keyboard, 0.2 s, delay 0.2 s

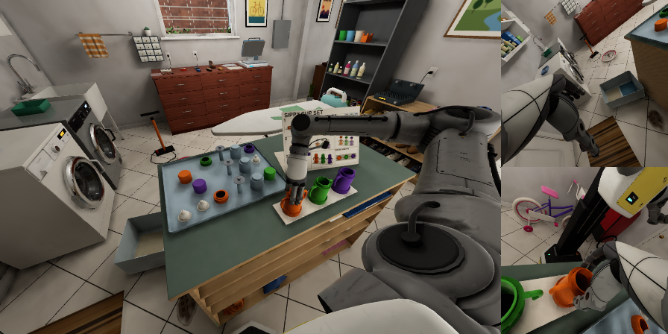R 166 474 409, 1 100 -1, -28 0 -96, 58, tips 12 13 134, 26 88 135, 7 87 135, -11 47 60. L -635 326 8, 0 100 0, 46 0 -89, 104, tips 9 10 133, 25 -112 135, 6 -113 135, -11 -113 131. Base. Head -27 40. Camera 576, 0 64 76, 100 0 0

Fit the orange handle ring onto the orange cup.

R> d1 s1 z2 index 0 2 0 middle 0 2 0
